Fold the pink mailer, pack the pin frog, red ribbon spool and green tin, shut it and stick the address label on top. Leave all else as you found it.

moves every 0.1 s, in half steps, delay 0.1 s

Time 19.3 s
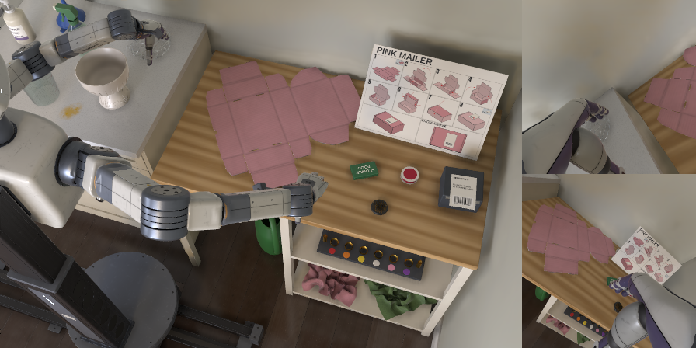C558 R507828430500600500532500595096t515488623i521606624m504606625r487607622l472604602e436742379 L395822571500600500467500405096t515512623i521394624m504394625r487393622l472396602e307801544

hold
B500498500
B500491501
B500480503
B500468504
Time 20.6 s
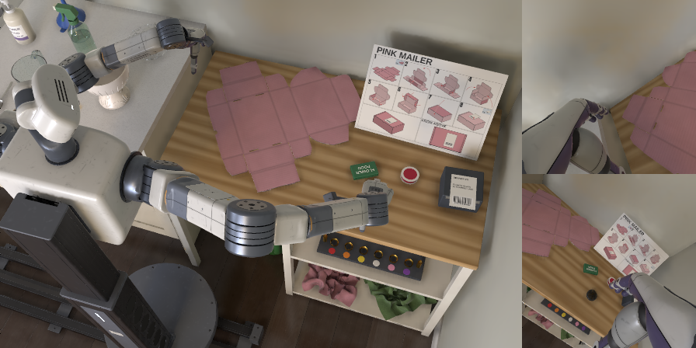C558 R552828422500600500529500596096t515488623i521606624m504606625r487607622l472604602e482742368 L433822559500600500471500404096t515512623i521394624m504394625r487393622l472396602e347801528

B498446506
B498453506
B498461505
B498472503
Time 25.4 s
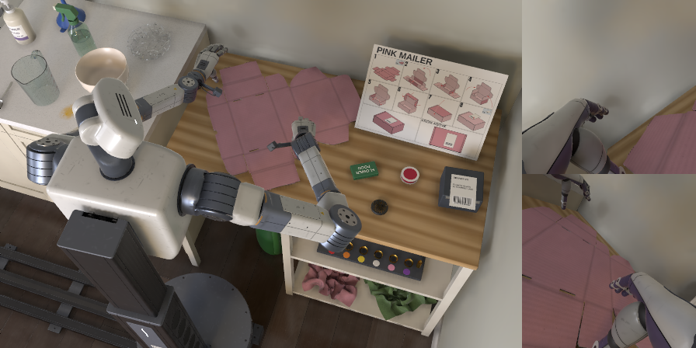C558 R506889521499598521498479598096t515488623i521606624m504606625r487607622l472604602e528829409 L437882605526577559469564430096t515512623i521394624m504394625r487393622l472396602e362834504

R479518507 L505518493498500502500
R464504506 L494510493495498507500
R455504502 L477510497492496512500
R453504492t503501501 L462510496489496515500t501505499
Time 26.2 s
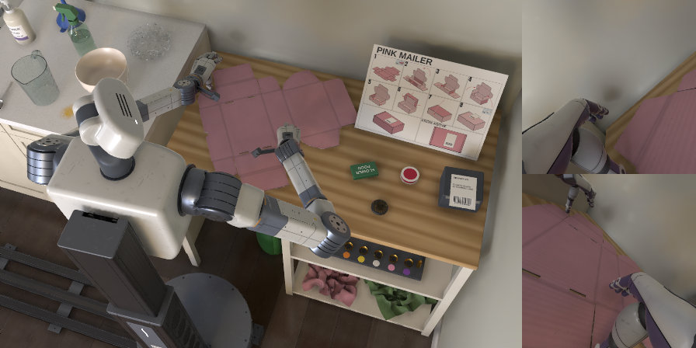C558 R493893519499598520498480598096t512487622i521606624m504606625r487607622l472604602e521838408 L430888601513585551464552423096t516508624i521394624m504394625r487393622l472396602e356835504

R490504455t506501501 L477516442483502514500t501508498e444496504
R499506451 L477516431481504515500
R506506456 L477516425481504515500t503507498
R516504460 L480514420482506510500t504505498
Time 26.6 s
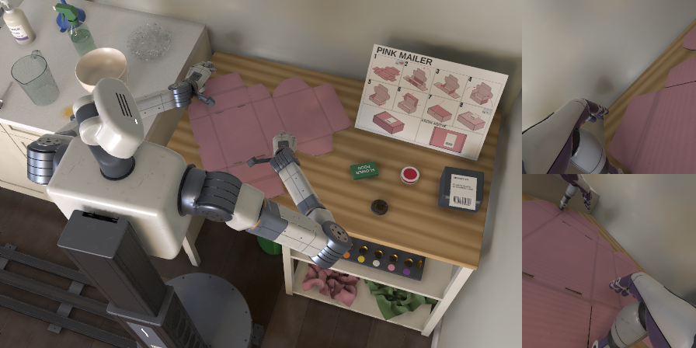C558 R490893510499598520498480598096t516489623i521606624m504606625r487607622l472604602e522836400 L424890589504591541458539418096t512513623i521394624m504394625r487393622l472396602e344834505

R523504466 L484512420485508505500t505504499
R528504471 L486508421488508503500e452504486
R534504476t501500500 L490506418492508502500t506502500e456504485
R536504480t499500500 L492506420492508502500e460508484
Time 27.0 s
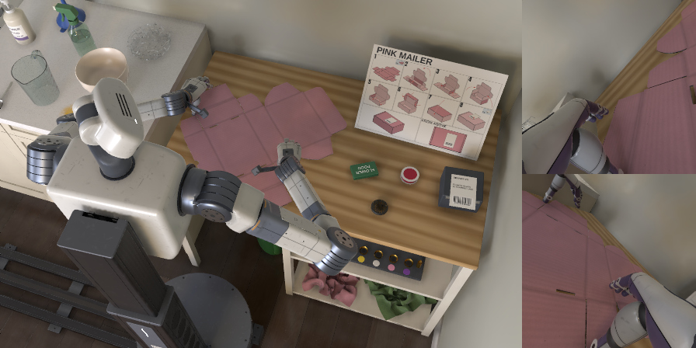C558 R494893502499598520498480598096t518488623i521606624m504606625r487607622l472604602e525831394 L420892573501595532453528417096t512515622i521394624m504394625r487393622l472396602e334835503

R537504482 L494508417492508500500t506501500e464510484
R537504482t498501500 L496508419492506500500t506501500e467508481
R535504484t498501500 L496508419492506500500t506500500
R531504485t497501500 L498508418492508500500
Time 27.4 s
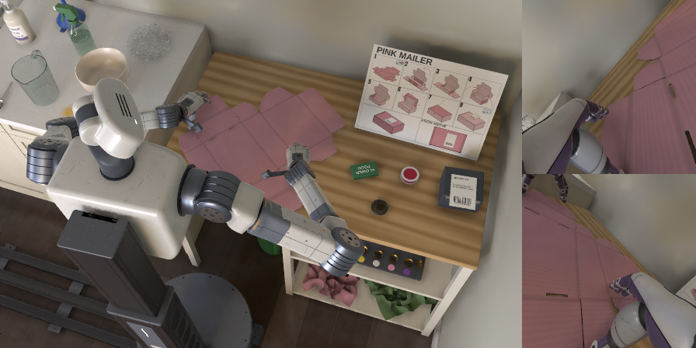C558 R502893498499598520498480598096t518487623i521606624m504606625r487607622l472604602e528824391 L418893556502596527448524418096t514514622i521394624m504394625r487393622l472396602e326836499

R529504485 L496506417494506499500
R530504487 L498506416496506499500t506501500
R528504488t498501500 L498506416496506499500t507501500e479512478
R528504488 L500506418497504497500e481512478
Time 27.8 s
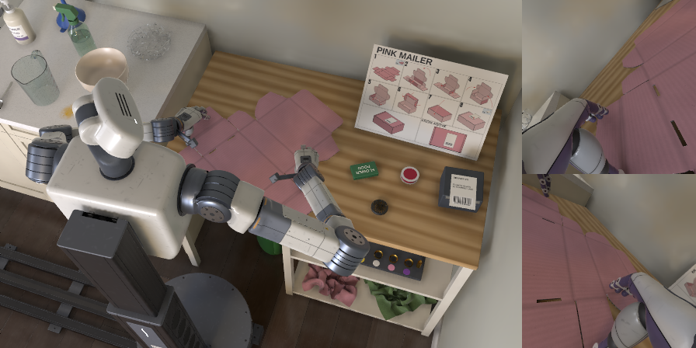C558 R508893495499598520498480598096t516487623i521606624m504606625r487607622l472604602e531819389 L417893539504597523444521420096t516513623i521394624m504394625r487393622l472396602e320839494

R526504490t499501500 L500504418497504497500t504500500
R527504492 L502506418497506497500t504499500
R525504492 L504506417
R523506493t500502500 L506506417498504498500t505500500
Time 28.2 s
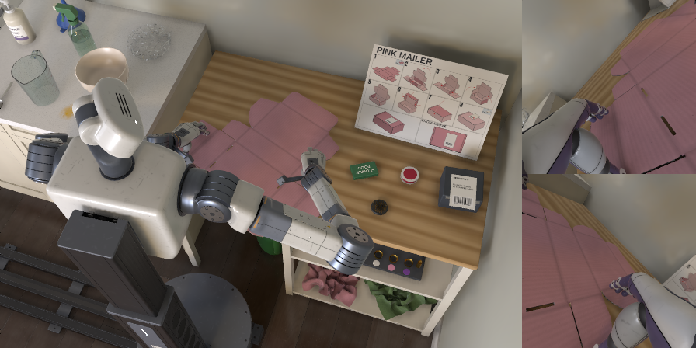C558 R513893493499598520498480598096t515487623i521606624m504606625r487607622l472604602e533814388 L418893522507597521442521421096t516512623i521394624m504394625r487393622l472396602e317842490

R523506493 L508506416497506497500t504500500e496518474
R521506495 L508504418497506497500t506500500
R522506497t500503501 L511504420497504497500t506499500
R520506498t499504501 L513504419497504497500
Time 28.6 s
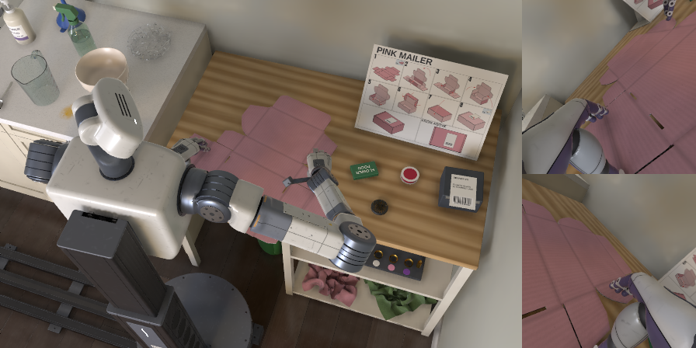C558 R517893492499598520498480598096t515489622i521606624m504606625r487607622l472604602e534811388 L419893505509598519439521423096t516512623i521394624m504394625r487393622l472396602e316845484

R518506498t500505501 L513504419497504497500t506498500e510524471
R516506498t501504501 L515504421498504498500t506498500
R516506500 L516502433500504498500t500499501
R515506503 L512502444498504498500
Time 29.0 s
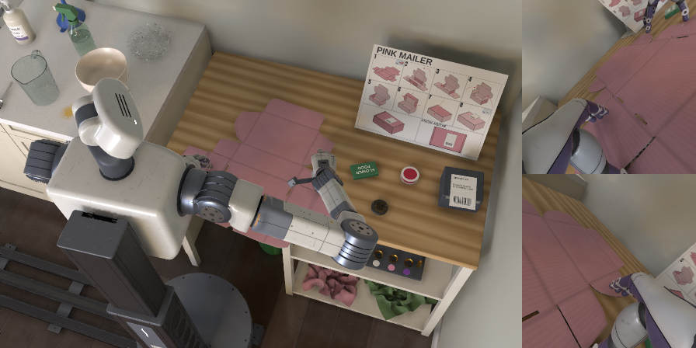C558 R521893491499598520498480598096t517491623i521606624m504606625r487607622l472604602e535809389 L421893489512598517438521425096t521510623i521394624m504394625r487393622l472396602e318851478

R511506502t496502500 L510502461t497500500
R506506501t495502500 L507502476500502498500t498500499
L504502489t500501499
Rt494502500 Lt501500499
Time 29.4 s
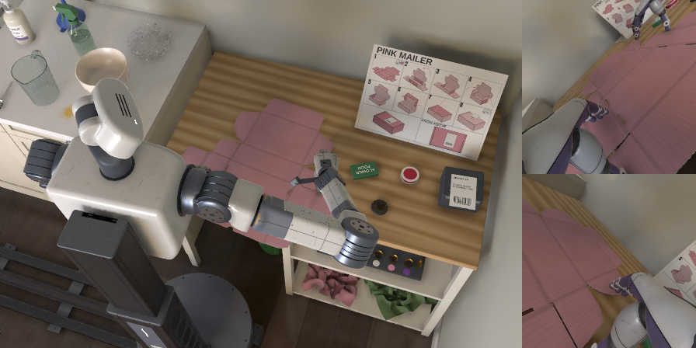C558 R522893491499598520498480598096t519491623i521606624m504606625r487607622l472604602e536808389 L423894480513598516436521426096t518510623i521394624m504394625r487393622l472396602e320854473

R504506501t494502500 Lt501498500
Rt494502500
Rt494502500 Lt502497501
Rt494502500
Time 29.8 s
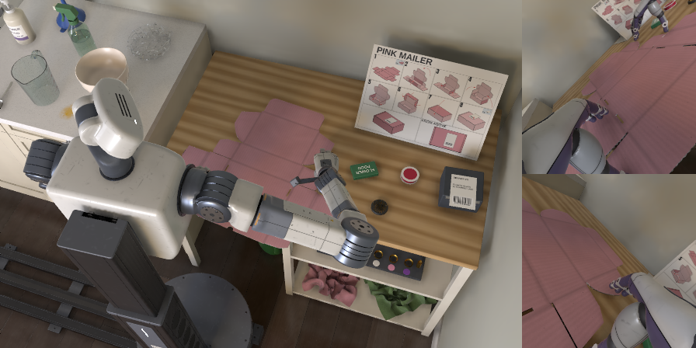C558 R522893491499598520499480598096t517491623i521606624m504606625r487607622l472604602e536808389 L423894479514598516436521426096t518509623i521394624m504394625r487393622l472396602e320854473

L503502503t500498501
hold
hold
Lt499499500
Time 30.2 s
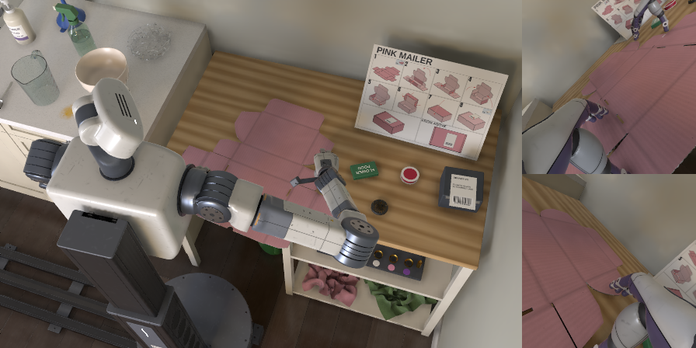C558 R523893491499598520499480598096t515491623i521606624m504606625r487607622l472604602e536808389 L424894479514598516436521426096t519508623i521394624m504394625r487393622l472396602e320854473

hold
Lt498499500
hold
hold
hold
hold
Rt497502500
Lt499499500
hold
Rt497501500
Lt499500500
Rt498501500
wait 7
Rt498501501
hold
hold
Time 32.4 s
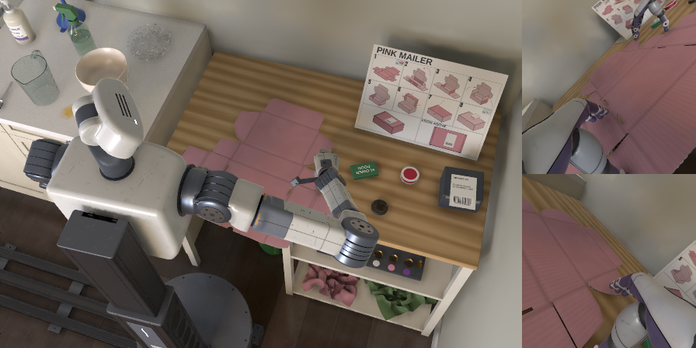C558 R523893491499598520498480598096t515491623i521606624m504606625r487607622l472604602e536808389 L424894479514598516436521426096t516507623i521394624m504394625r487393622l472396602e320854473

Rt499501500
Rt499502500
Rt499501500
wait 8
Rt499501500
Lt499500500
hold
hold
hold
hold
hold
hold
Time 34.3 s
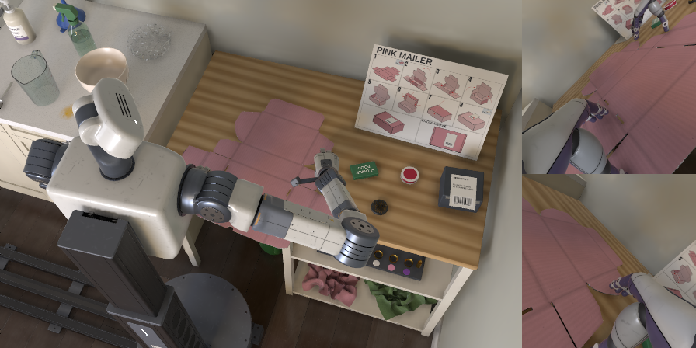C558 R523893491499598520498480598096t515491623i521606624m504606625r487607622l472604602e536808389 L424894479514598516436521426096t516507623i521394624m504394625r487393622l472396602e320854473

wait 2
L504480509
L509464523500502500500e510490525
L518470553t500502501e512480543
L527486582500504500500t500503500e514474552
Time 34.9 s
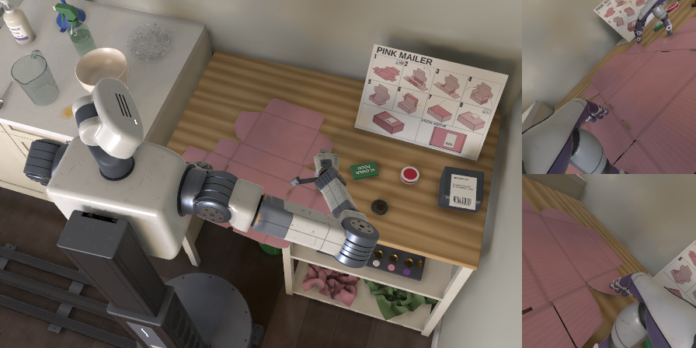C558 R523893491499598520498480598096t515491623i521606624m504606625r487607622l472604602e536808389 L425889483514598516436521426096t515507623i521394624m504394625r487393622l472396602e321853475

L530494600500506500500t500504500
L531496604500506500500
L531496604500506500500
L531496604500506500500t500501500e522466552
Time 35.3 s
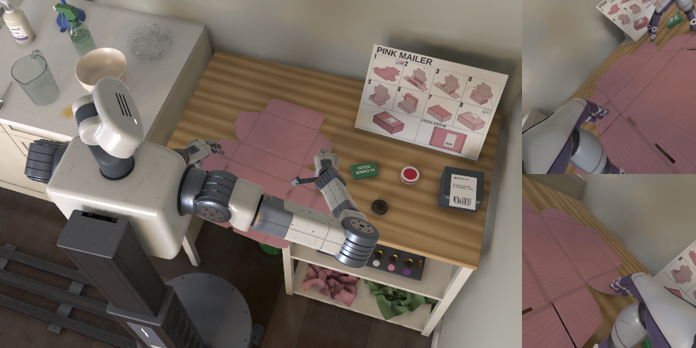C558 R523893491499598520498480598096t515491623i521606624m504606625r487607622l472604602e536807389 L430888501514598515433521429096t515511623i521394624m504394625r487393622l472396602e324847486

L531498604500506500500e524464552
L531500602500506500500e527468545
L527504586500506500500e526474533
L522510569e524480523
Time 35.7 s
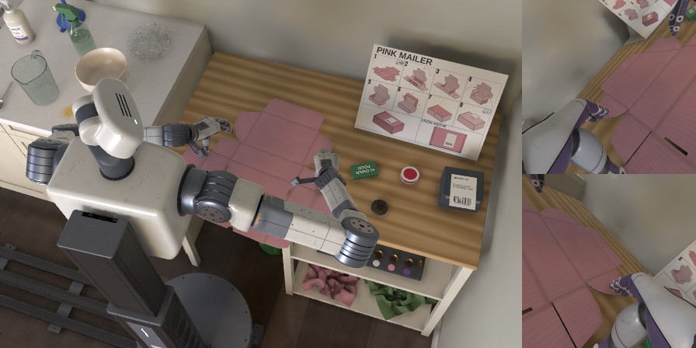C558 R523893491499598520498480598096t515491623i521606624m504606625r487607622l472604602e536808389 L438888526514598514429520432096t515512623i521394624m504394625r487393622l472396602e329840497

L515522540502504500500e514494509
L509530512500506498500
L506524490
L507514476500502500500
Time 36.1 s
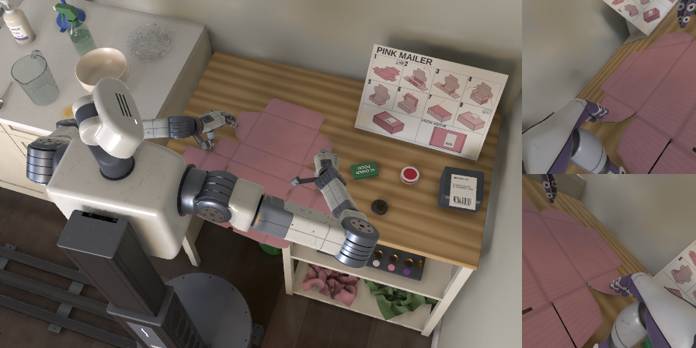C558 R523893491499598520498480598096t515491623i521606624m504606625r487607622l472604602e536807389 L440892533515598514427521435096t515512623i521394624m504394625r487393622l472396602e333838500

L503506467
Rt500501500 L498500464
L494500464
L492500465
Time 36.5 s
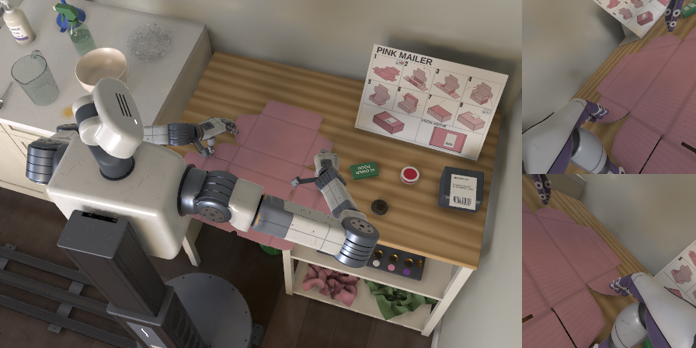C558 R523893491499598520498480598096t516491623i521606624m504606625r487607622l472604602e536807389 L441893526515598514426521435096t514512623i521394624m504394625r487393622l472396602e333841498

L495498466t502501500
L495498470
L498498482
hold
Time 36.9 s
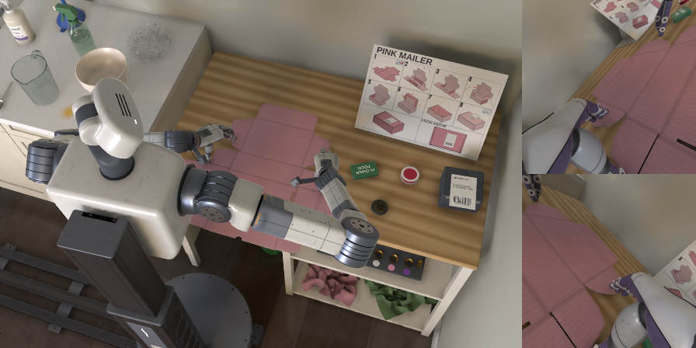C558 R523893491499598520498480598096t516491623i521606624m504606625r487607622l472604602e536807389 L439893519515598514427521435096t514513623i521394624m504394625r487393622l472396602e330843495

hold
Lt500499500
hold
Rt499501500
Lt499500500
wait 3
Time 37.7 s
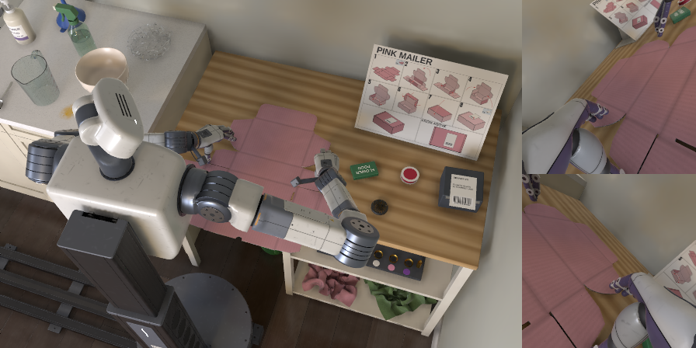C558 R523893491499598520498480598096t516491623i521606624m504606625r487607622l472604602e536807389 L439892519515598514427520435096t515513623i521394624m504394625r487393622l472396602e330843494

hold
hold
hold
hold
hold
Lt500499500
hold
hold
hold
hold
hold
Lt501499500
hold
hold
Lt500498500
Lt500498500
Lt500497501
Lt500497501
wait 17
R502486502502498500500 L499482504500502500500
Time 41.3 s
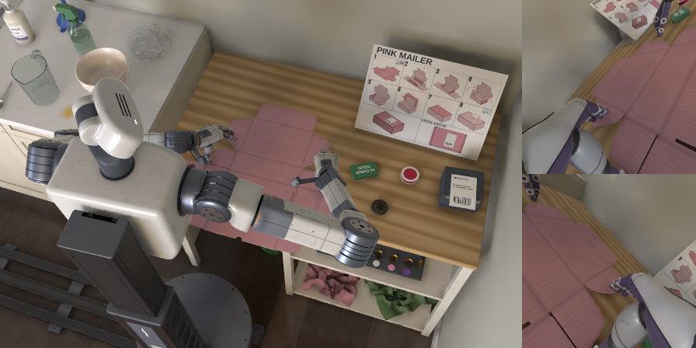C558 R523893491499598520498480598096t515491622i521606624m504606625r487607622l472604602e536808389 L439892519515598513427520435096t516509623i521394624m504394625r487393622l472396602e330843494

R500468498 L493464506500504502500e490476521
R477468489498492498500t500498501 L482464504497510507500t500502500
R449484472494484499500t500496501 L469480499494518512500t499504500
R430496462493480497500 L462490494493524516500
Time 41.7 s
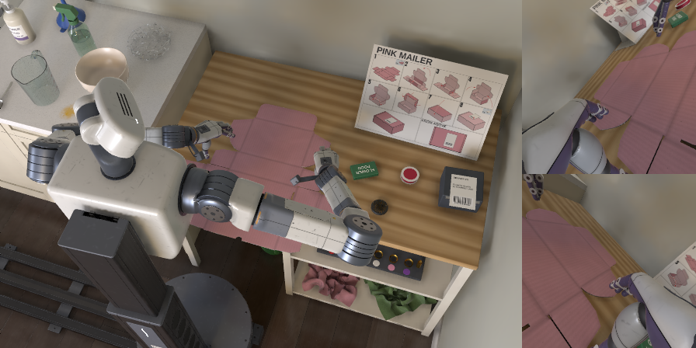C558 R521889490499598519495481598096t515491623i521606624m504606625r487607622l472604602e537803389 L437887519513598512424518438096t516509623i521394624m504394625r487393622l472396602e328839498

R423502458493480497500 L459496493492528518500t500502500
R419504457491480498500 L459496493492530518500
R421504456491478498500 L459498493492528518500
R421506456491478498500 L459498493492528518500
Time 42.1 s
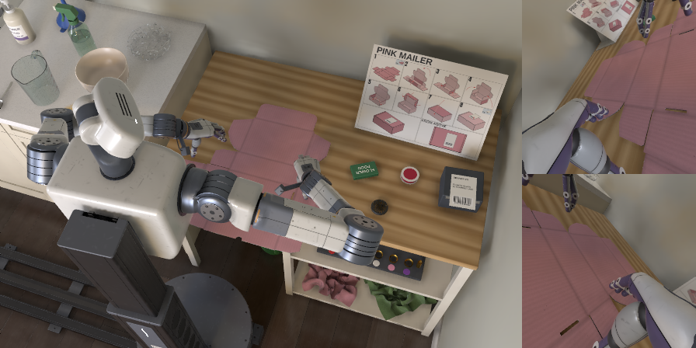C558 R505889481499599514480486597096t515488623i521606624m504606625r487607622l472604602e537800387 L428886517503600506411505454096t515513623i521394624m504394625r487393622l472396602e323829504

R418506455491478498500 L459498491492528518500
R418504455492478500500 L461498490492528518500
R421504456490478500500 L459498491492528520500
R421504456489478498500 L459498493490528519500e496460519
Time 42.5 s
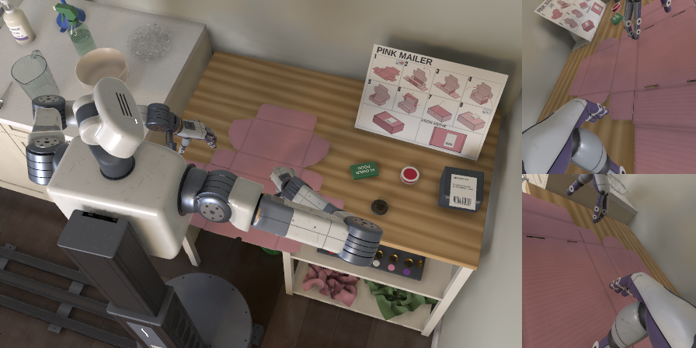C558 R487890471499600507464493593096t515488623i521606624m504606625r487607622l472604602e537801387 L419885515490599501404490474096t515512623i521394624m504394625r487393622l472396602e319820509

R425504459491480498500 L463498492492526518500e498464517
R453502474496488499500 L476498495494516512500
R484500491
hold
